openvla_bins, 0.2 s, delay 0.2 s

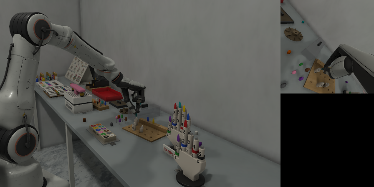R -22 86 1265, 21 96 15, 77 -26 58, 0, tips 21 57 176, 23 76 178, 9 64 89, -14 61 79, -31 60 72. Base. Camera 508, 2 -97 -26

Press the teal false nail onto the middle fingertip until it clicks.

128 133 129 128 128 128 0 128 128 128 128 128 128 128 128 128 128 128 128 128 128 128 128 128 128
